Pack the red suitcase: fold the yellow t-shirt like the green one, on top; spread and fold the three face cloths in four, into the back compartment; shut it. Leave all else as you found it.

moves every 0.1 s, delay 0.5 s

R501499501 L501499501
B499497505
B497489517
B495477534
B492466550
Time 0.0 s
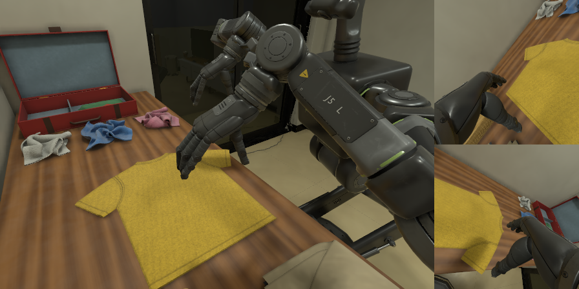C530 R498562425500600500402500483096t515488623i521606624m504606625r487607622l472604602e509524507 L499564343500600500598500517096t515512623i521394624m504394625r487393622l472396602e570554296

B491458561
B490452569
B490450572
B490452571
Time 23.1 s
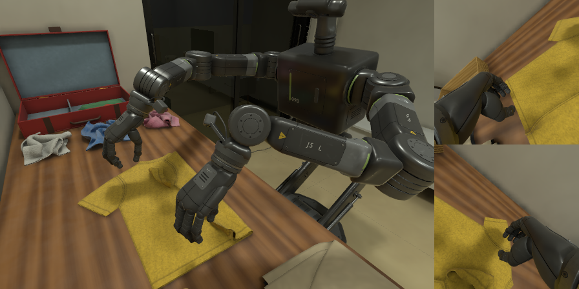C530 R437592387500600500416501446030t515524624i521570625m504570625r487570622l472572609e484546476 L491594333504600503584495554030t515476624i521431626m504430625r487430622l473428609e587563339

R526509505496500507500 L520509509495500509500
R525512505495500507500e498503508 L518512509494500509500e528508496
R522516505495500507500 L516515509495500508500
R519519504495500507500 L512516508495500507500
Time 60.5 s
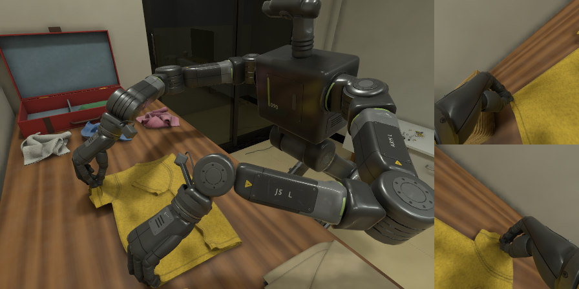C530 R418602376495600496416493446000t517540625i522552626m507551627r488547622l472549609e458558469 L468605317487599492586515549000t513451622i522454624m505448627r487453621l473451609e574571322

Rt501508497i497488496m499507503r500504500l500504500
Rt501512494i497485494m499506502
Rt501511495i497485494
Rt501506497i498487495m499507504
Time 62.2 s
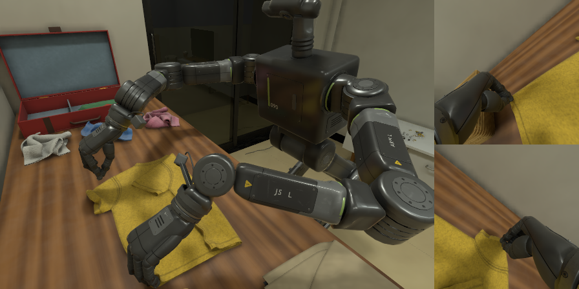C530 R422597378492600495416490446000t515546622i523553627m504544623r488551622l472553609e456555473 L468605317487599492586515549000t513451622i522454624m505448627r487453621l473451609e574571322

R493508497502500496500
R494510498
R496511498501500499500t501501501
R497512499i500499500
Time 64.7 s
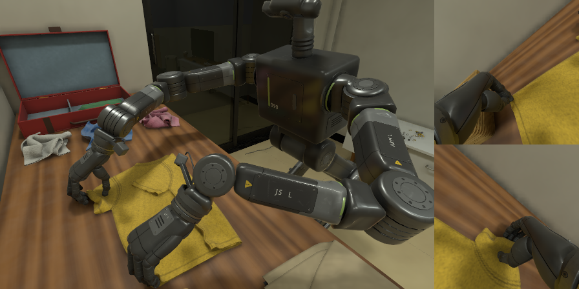C530 R415613374500600500416501446034t515522624i521570626m504571626r488571622l473574609e460562463 L468605317487599492586515549000t513451622i522454624m505448627r487453621l473451609e574571322

R502502503t500505500i500493500m500494500r500494499l500496500
R503502503t500506500i500492500m500494500r500494500l500496500
R503502503t500506500i500492499m500494500l500496500
R502502503t500506500i500493498m500494500r500495500l500496500
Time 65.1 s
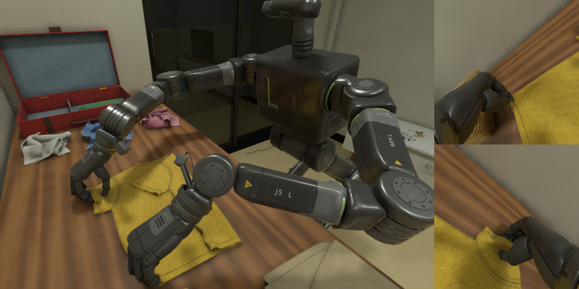C530 R416613374500600500416500446022t515526624i521562626m504563626r488564622l473567609e460562464 L468605317487599492586515549000t513451622i522454624m505448627r487453621l473451609e574571322

Rt501507499m500494499r500494500l500496500
Rt501507499i500497499m500494499l500496500
R500502502i500498499m500499499r500495500l500493500
Rt501511497i499494498m500498499l500492500
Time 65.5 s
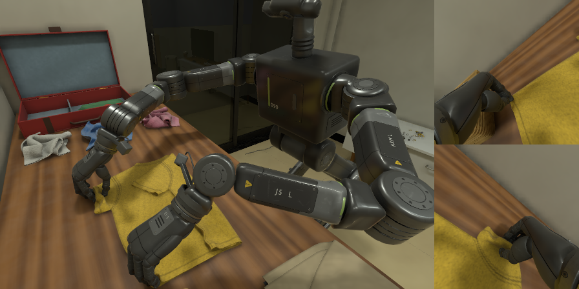C530 R416613375500600500416500446011t515529625i521555626m504557626r488557621l472563609e459562465 L468605317487599492586515549000t513451622i522454624m505448627r487453621l473451609e574571322

Rt502516495i499491497m500497498
Rt502516495m500496498
hold
hold
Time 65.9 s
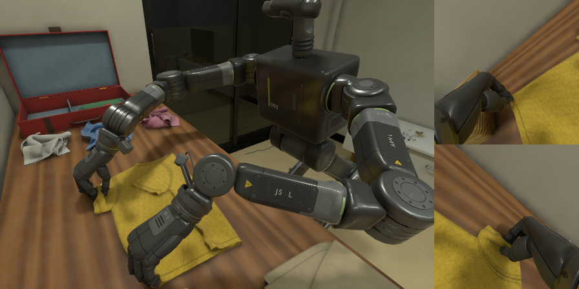C530 R417613375500600500416500446002t515533625i521550625m504550626r488551622l472558609e459562465 L468605317487599492586515549000t513451622i522454624m505448627r487453621l473451609e574571322

R501497502499500501500
R502492502
R503485502498500503500
R505479503498500504500
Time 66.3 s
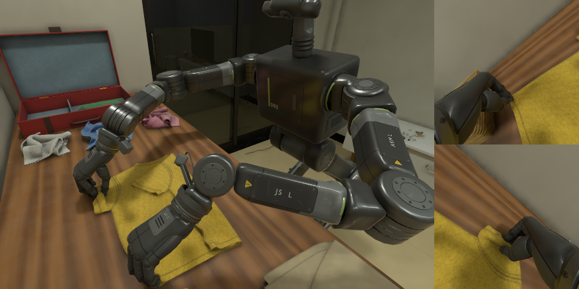C530 R417613375500600500416500446000t515535625i521550625m504550625r488547622l472549609e459562465 L468605317487599492586515549000t513451622i522454624m505448627r487453621l473451609e574571322

R508477505497500504500
R509478506497500503500
R511480507497500504500
R511482508498500504500
R510486507499500503500
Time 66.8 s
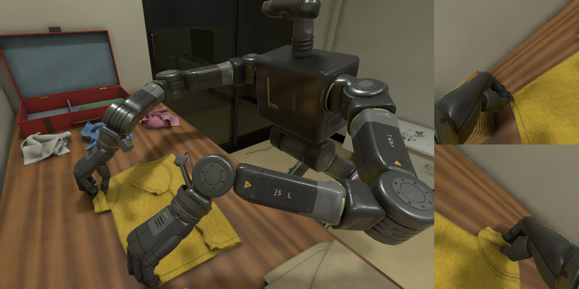C530 R417612376499600500416499446000t515535625i521550625m504550625r488547622l472549609e458561467 L468605317487599492586515549000t513451622i522454624m505448627r487453621l473451609e574571322

R508490506499500501500
hold
hold
hold
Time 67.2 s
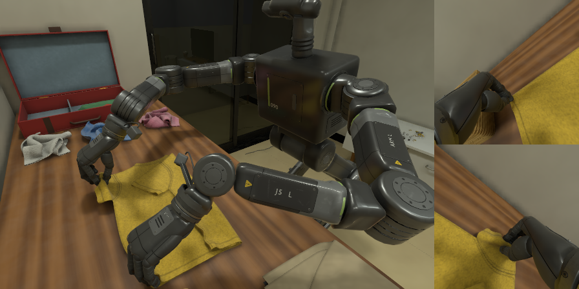C530 R420603377493600495416492446000t515535625i521550625m504550625r488547622l472549609e457558472 L468605317487599492586515549000t513451622i522454624m505448627r487453621l473451609e574571322

hold
hold
hold
hold
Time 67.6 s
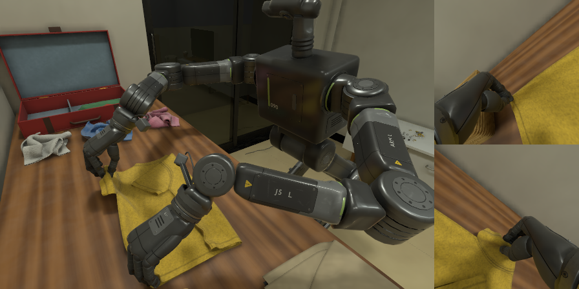C530 R423599379490599494416489446000t515535625i521550625m504550625r488547622l472549609e456556475 L468605317487599492586515549000t513451622i522454624m505448627r487453621l473451609e574571322

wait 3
R505495504499500502500e500504503 L503497503499500501500
R510492506498500503500 L506495504499500503500
R516488510497500504500 L510493506498500505500
R520487512497500505500 L512493507497500506500
R522487514496500506500 L514494508496500506500
R524490514496500506500 L514494509496500506500
R524494514496500505500 L514497509496500506500
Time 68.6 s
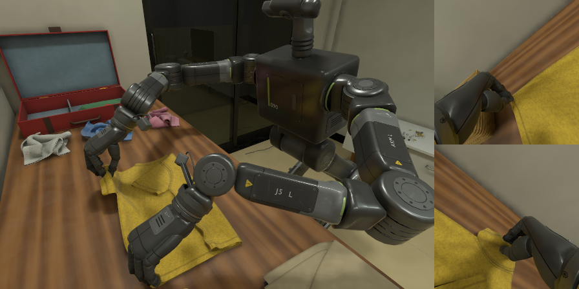C530 R424598380489599493417487446000t515535625i521550625m504550625r488547622l472549609e456556476 L469604317486599492586516549000t513451622i522454624m505448627r487453621l473451609e574571322

R525497514497500505500 L514498509496500507500
R525501515497500505500 L515501509496500507500
R525503515497500506500 L515501508496500507500
R524506514496500506500 L514503508496500507500
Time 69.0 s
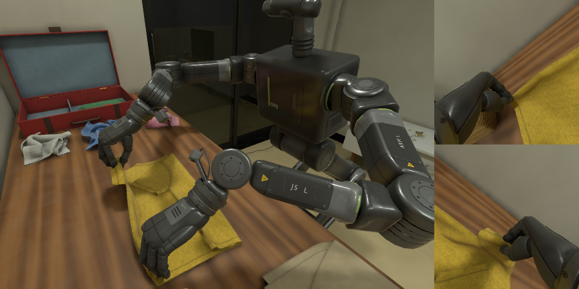C530 R432593384482598488418478447000t515535625i521550625m504550625r488547622l472549609e455556482 L473602319478597488584525548000t513451622i522454624m505448627r487453621l473451609e580572320

R524507514496500506500 L514504508496500507500
R523510514496500505500 L514505508496500507500
R523510514497500505500 L514504509496500507500
R522513513497500505500 L513506508496500506500
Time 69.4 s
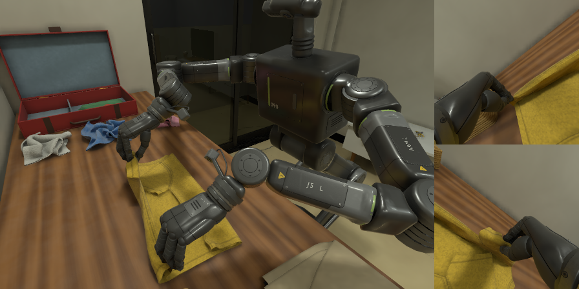C530 R441593389475595484420470448000t515535625i521550625m504550625r488547622l472549609e455557487 L478602322470594482581535547000t513451622i522454624m505448627r487453621l473451609e588574320

R522515511497500505500e500498498 L512507508497500506500e514504501
R520517509497500504500e498469488 L511508506497500505500
R518517509497500504500e499441477 L511508507497500505500
R513514509498500503500e504441472 L509507505498500504500
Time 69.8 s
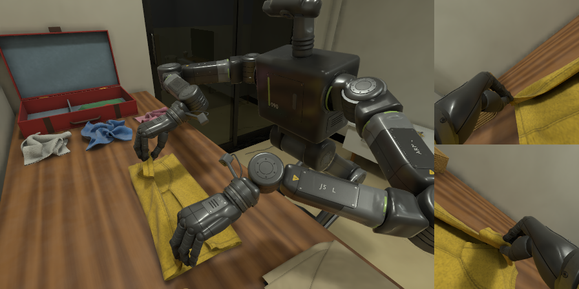C530 R450596394467592478423461450000t515535625i521550625m504550625r488547622l472549609e455560490 L484604325461589477577545545000t513451622i522454624m505448627r487453621l473451609e596577320

R509511508499500503500e506453474 L507505505
R504506505e506475482 L503502503499500501500
hold
L500499501
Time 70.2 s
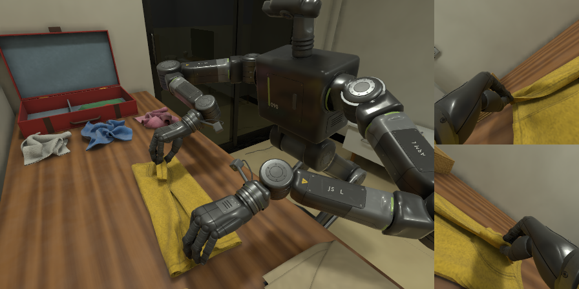C530 R458602398461589474426454452000t515535625i521550625m504550625r488547622l472549609e454559490 L488606327454585473573553542000t513451622i522454624m505448627r487453621l473451609e602579321

hold
hold
hold
hold
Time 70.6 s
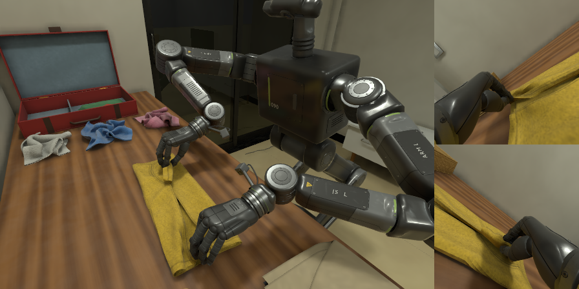C530 R461606400458587473427450453000t515535625i521550626m504550625r488547622l472549609e456540480 L490609329451583472572556541000t513451622i522454624m505448627r487453621l473451609e605581322

hold
R499498501 L501499502
R498497500 L503499503
R496495498 L505500503499500501500
R495495497 L505500503
R494497497 L505500504
R494499497499500501500 L505500504
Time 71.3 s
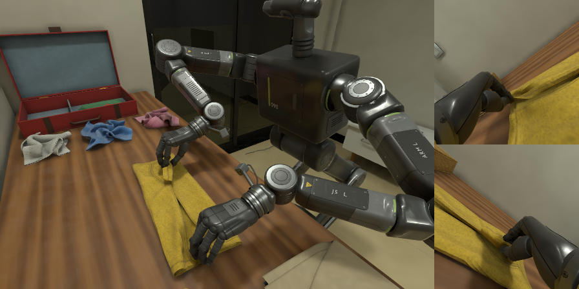C530 R461606400458587473427450453000t515535625i521550626m504550625r488547622l472549609e456540480 L490609328451583472572556541000t513451622i522454624m505448627r487453621l473451609e605581322

R494502497e502494494 L506500504500500501500
R495504498499500502500e505488487 L506500504
R497503498499500502500e506486485 L505500504
R498502500e504490490
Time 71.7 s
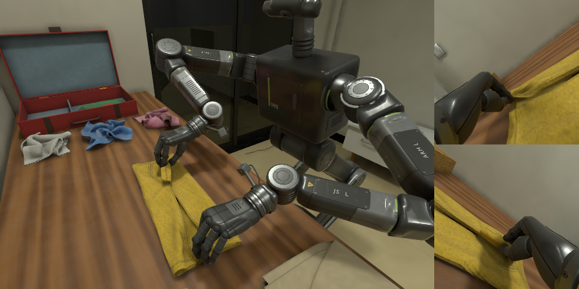C530 R459605399458587473427451453000t515535625i521550626m504550625r488547622l472549609e456539480 L491609329451582471571557541000t513451622i522454624m505448627r487453621l473451609e606581322

R499501501e503495494 L502500502
R499500501
hold
hold
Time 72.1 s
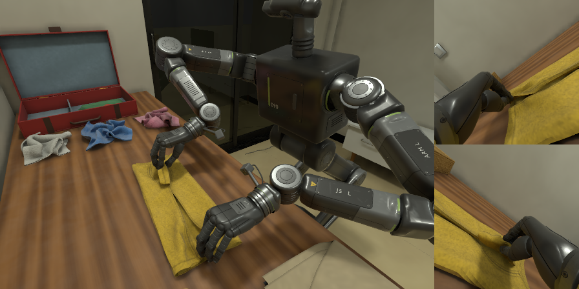C530 R457606397457586472428449453000t515535625i521550626m504550625r488547622l472549609e457537478 L493609330450582471571558541000t513451622i522454624m505448627r487453621l473451609e608581322

hold
R502499502500500499500
R505499504501500498500
R507499506502500496500 L501499502
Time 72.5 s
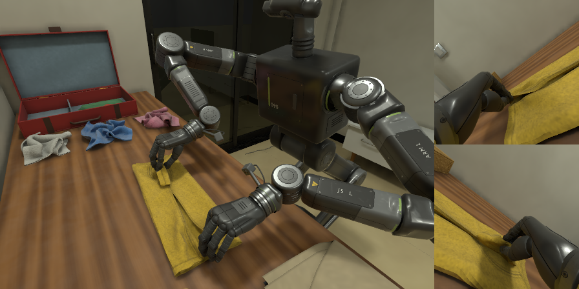C530 R456607397456585472428448453000t515535625i521550626m504550625r488547622l472549609e458533476 L494610331450582471571558541000t513451622i522454624m505448627r487453621l473451609e608581322

R509499506503500495500 L502500502500500499500
R509499506503500495500 L502500502
R509499506503500495500 L502500502500500499500
R507499506503500496500
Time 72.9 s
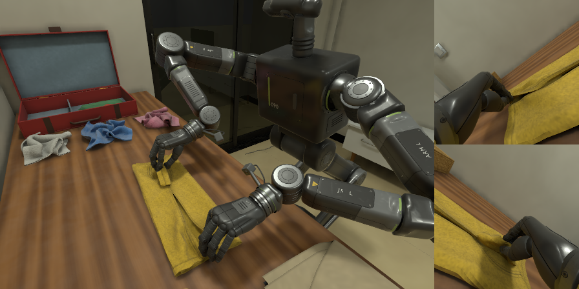C530 R456607397457586472428449453000t515535625i521550626m504550625r488547622l472549609e458534476 L494610331450582471571558541000t513451622i522454624m505448627r487453621l473451609e608581322

R505499505502500497500
hold
hold
hold
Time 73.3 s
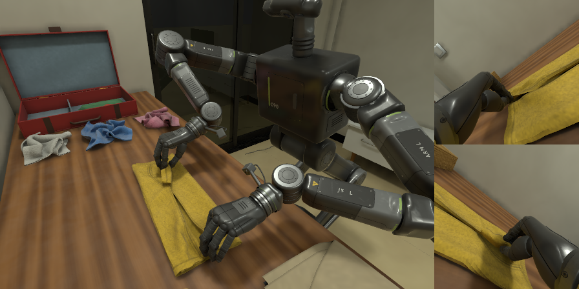C530 R460607399462589475425454452000t515535625i521550626m504550625r488547622l472549609e458532477 L495610331451582471571557541000t513451622i522454624m505448627r487453621l473451609e609581322

hold
Rt501512496i499495498m500500499r499503501l499503501 Lt506477487i497513493m500510494r500497501l499497500
Rt500497499i500511501m500513501r498515502l496514503 Lt503499498i499497500m499494499r500488501l498491501
Rt500480500i500524502m500525502r498531501l499530502 Lt502523503i500476502m499479499r498471502l497475501
Rt500473500i500529500m500528501r500530500l501532500 Lt502534503i500472502m499478500r499470501l500475501
Rt500476500m500518499l503523498 Li500474501m499484499r501480499l501480499
Rt500488499i499515498m500513498r502510498 Lt501519500i499485499m499489499r502492498l501490499
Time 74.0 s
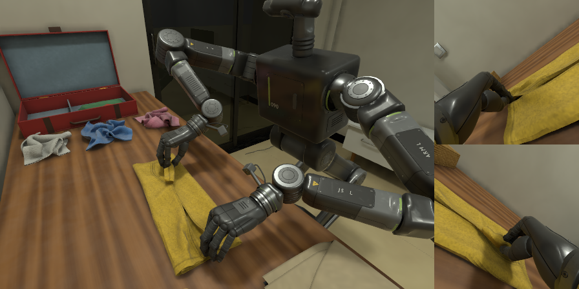C530 R462607400466591478423459450000t515535625i521550626m504550625r488547622l472549609e458531478 L495610331451582471571557541000t513451622i522454624m505448627r487453621l473451609e609581322

Rt500496500r501506499l501504498 Lt500513500r501497498l501493499
Rl501502499 Lt500513500
Ri500501500 Lt500513500r500499500
Lt500514500
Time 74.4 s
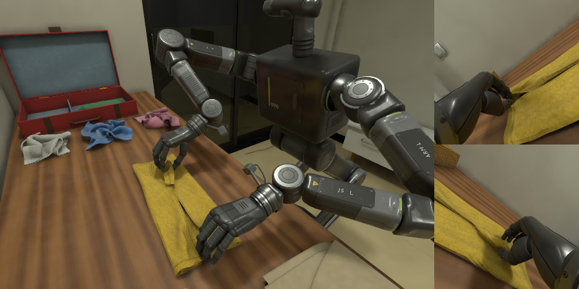C530 R462607401466591478423459450034t515521625i521570627m504571627r486573623l470575612e458531478 L495610331451582471571557541018t514466624i522436626m505432626r486429624l470431611e609581322

Lt500514500
Lt500514501
Lt500514501
Lt500514501
